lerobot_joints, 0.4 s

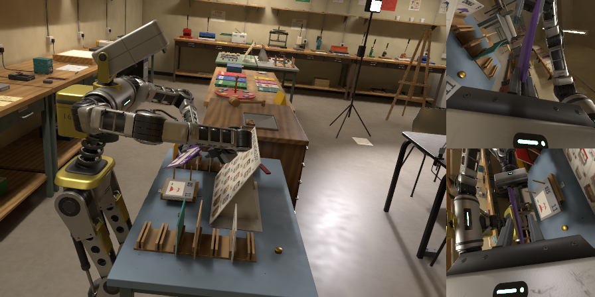R joints 101 39 -111 71 -17 94 140, 432 -131 262, -56 68 -48, 61 -5 -79, 30. L joints 74 45 -104 114 24 26 98, 351 -48 215, -4 -100 3, -56 4 83, 5. Torso joints 437. Base. Camera 512 -1387 742, -1 94 -35, 99 5 10
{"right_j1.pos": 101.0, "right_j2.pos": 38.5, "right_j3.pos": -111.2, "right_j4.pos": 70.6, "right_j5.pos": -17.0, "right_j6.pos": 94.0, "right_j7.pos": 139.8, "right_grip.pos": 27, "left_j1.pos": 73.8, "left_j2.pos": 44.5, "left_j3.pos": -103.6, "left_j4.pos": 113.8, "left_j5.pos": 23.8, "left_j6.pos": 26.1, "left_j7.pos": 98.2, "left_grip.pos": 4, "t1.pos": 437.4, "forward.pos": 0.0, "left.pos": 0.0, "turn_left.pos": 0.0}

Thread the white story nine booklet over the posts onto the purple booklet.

{"right_j1.pos": 102.7, "right_j2.pos": 36.0, "right_j3.pos": -113.6, "right_j4.pos": 59.2, "right_j5.pos": -33.7, "right_j6.pos": 97.2, "right_j7.pos": 123.8, "right_grip.pos": 27, "left_j1.pos": 45.5, "left_j2.pos": 58.3, "left_j3.pos": -87.2, "left_j4.pos": 129.9, "left_j5.pos": 51.4, "left_j6.pos": 16.9, "left_j7.pos": 71.9, "left_grip.pos": 0, "t1.pos": 436.5, "forward.pos": 0.0, "left.pos": 0.0, "turn_left.pos": 0.0}
